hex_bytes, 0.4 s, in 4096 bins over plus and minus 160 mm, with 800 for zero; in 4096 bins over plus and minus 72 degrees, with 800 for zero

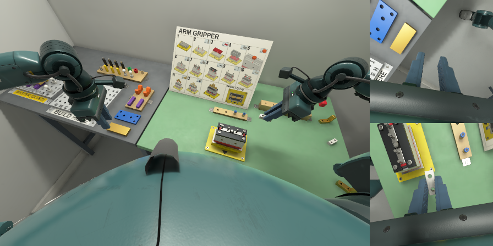R 288 397 311, -34 93 15, 40 0 91, 13. L -249 378 272, 0 100 0, 11 0 -99, 24. Base. Head -6 55. Camera 559, 0 82 58, 100 0 0

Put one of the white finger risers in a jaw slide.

BB158A98782D80779AFFF800800800800800800C7F800800800800800
